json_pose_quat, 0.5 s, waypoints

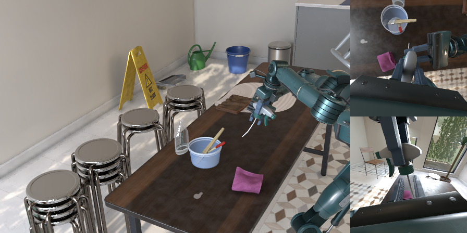R 391 -226 987, 61 79 -7, 75 -55 37, 25. L 382 -206 1041, 18 -31 -93, -88 -47 -1, 26. Camera 1037 1210 1800, -19 -87 -45, -97 23 -5
{"right": {"position": [0.391, -0.226, 0.987], "rotation": [0.179, -0.583, -0.440, -0.659], "gripper": 0.025}, "left": {"position": [0.382, -0.206, 1.041], "rotation": [0.089, 0.841, -0.509, 0.160], "gripper": 0.026}}

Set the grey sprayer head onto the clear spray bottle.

{"right": {"position": [0.366, -0.272, 0.987], "rotation": [0.180, -0.588, -0.436, -0.657], "gripper": 0.065}, "left": {"position": [0.381, -0.206, 1.041], "gripper": 0.000}}
